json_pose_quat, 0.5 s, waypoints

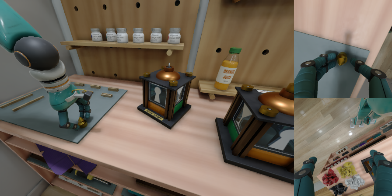R 270 -326 386, 0 0 -100, 0 100 0, 126, tips 0 -75 146, 12 74 147, -12 74 147. L 205 441 39, 10 8 -99, -76 -63 -13, 34, tips 0 26 146, 12 -25 146, -12 -25 146. Base. Head 45 32. Camera 172 63 318, 60 60 -53, 71 -71 0
{"right": {"position": [0.270, -0.326, 0.386], "rotation": [0.000, -0.001, 1.000, 0.001], "gripper": 0.126, "thumb": [0.000, -0.075, 0.146], "index": [0.012, 0.074, 0.147], "middle": [-0.012, 0.074, 0.147]}, "left": {"position": [0.205, 0.441, 0.039], "rotation": [0.057, -0.903, 0.425, -0.026], "gripper": 0.034, "thumb": [0.000, 0.026, 0.146], "index": [0.012, -0.025, 0.146], "middle": [-0.012, -0.025, 0.146]}, "base": [0.000, 0.000, 0.000], "head": [0.785, 0.559]}

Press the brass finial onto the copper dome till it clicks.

{"left": {"position": [0.205, 0.441, 0.038], "gripper": 0.023, "thumb": [0.000, 0.020, 0.146], "index": [0.012, -0.020, 0.146], "middle": [-0.012, -0.018, 0.147]}, "head": [0.783, 0.559]}
